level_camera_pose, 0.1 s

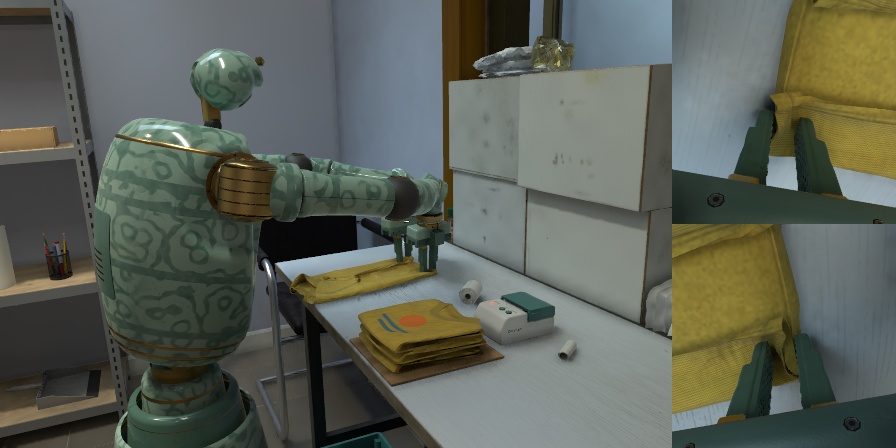R 218 461 1360, -3 100 7, 88 -1 48, 20. L 167 461 1460, 3 100 -6, -88 0 -48, 19. Base. Camera 1228, -1 24 97, 100 6 0
R554615590497600507588499548020 L542615615503600494412500452019 B500500500

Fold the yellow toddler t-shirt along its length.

R554616590497600508588499548015 L541616615503600494412500452014
